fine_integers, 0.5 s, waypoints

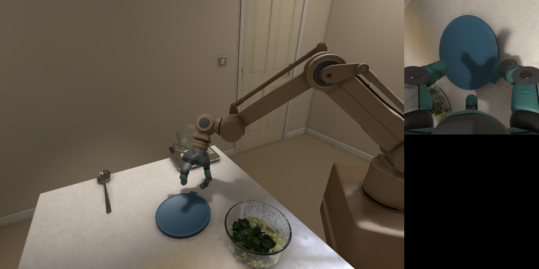R 697 157 82, 11 62 -78, -12 -77 -63, 74, tips 0 -48 120, 40 23 119, -42 24 120. Camera 442 722 582, 30 -84 -45, -95 -32 -3
69739,15742,8242,-24548,1960,-794,7440,0,-4786,11967,4038,2331,11931,-4184,2416,11957

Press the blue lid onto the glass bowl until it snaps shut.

69961,13988,8304,-24255,-372,114,6293,0,-4101,11938,3413,1944,11907,-3526,2009,11933
